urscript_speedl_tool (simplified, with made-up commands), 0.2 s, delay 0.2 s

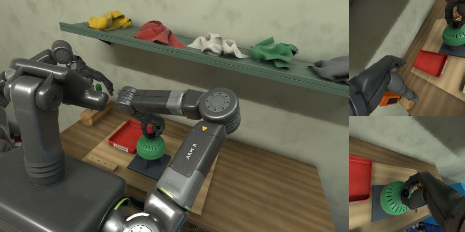R -36 530 633, 0 100 -1, 82 0 57, 20, tips 15 29 124, 24 65 124, 6 65 124, -10 40 61, -21 40 55. L -291 455 785, 0 100 0, -83 0 -56, 96, tips 15 12 123, 21 -106 124, 4 -106 125, -13 -107 122, -28 -104 102. Base. Camera 711, 6 56 83, 99 -11 0

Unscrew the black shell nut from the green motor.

right: speedl(in_tool([-0.003, -0.004, 0.000, 0.03, 0.02, -2.02]), a=5)
right: rq_move(242)
right: set_thumb([0.004, 0.020, -0.012])
right: set_index([-0.003, -0.016, -0.004])
right: set_middle([-0.002, -0.010, -0.001])
right: set_ring([0.000, 0.000, 0.000])
right: set_little([-0.001, 0.003, -0.007])
left: speedl(in_tool([0.001, -0.001, 0.000, 0.00, 0.00, 0.00]), a=5)
left: rq_move(0)
left: set_thumb([0.000, 0.000, 0.000])
left: set_index([0.000, 0.000, 0.000])
left: set_middle([0.000, 0.000, 0.000])
left: set_ring([0.000, 0.000, 0.000])
left: set_little([0.000, 0.000, 0.000])
set_base([0.000, 0.000, 0.00])
